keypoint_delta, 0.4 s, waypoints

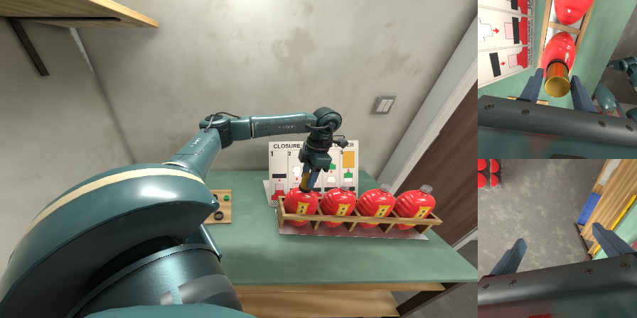R 455 245 -142, 0 100 0, -56 0 83, 110. L 236 353 424, 0 100 0, -3 0 -100, 45. Base. Head 56 32. Camera 588, 0 54 84, 100 0 0

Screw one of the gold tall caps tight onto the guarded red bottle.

L500500500512500500488500499 B500500500
